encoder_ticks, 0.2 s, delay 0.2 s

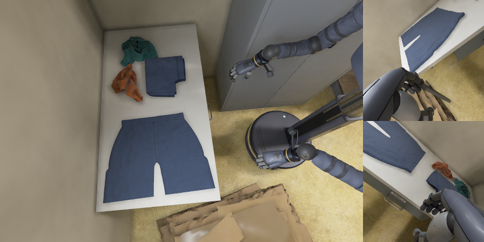R joints 6 13 -12 106 5 -74 16, 519 -204 1018, 0 0 -100, 100 0 0, 42, tips 16 22 123, 21 77 125, 4 81 125, -12 84 122, -28 85 109. L joints 9 44 -41 108 11 -58 51, 467 240 963, 0 0 -100, -100 0 0, 40, tips 16 -23 123, 21 -76 125, 4 -81 125, -12 -83 122, -28 -85 109. Torso joints 945. Base. Camera 888 361 2025, -2 -33 -94, -99 11 -2
2122,2199,1910,3258,2105,1210,2228,42,16,22,123,21,77,125,4,81,125,-12,84,122,-28,85,109,2149,2553,1585,3272,2172,1391,2626,40,16,-23,123,21,-76,125,4,-81,125,-12,-83,122,-28,-85,109,945,0,0,2048

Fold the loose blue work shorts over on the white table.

2195,2196,1841,3302,2092,1100,2292,58,15,10,124,21,83,125,4,83,125,-12,84,122,-28,86,109,2204,2652,1632,3322,2322,1360,2577,56,15,-11,124,21,-83,125,4,-83,125,-12,-83,122,-28,-86,109,945,0,0,2048
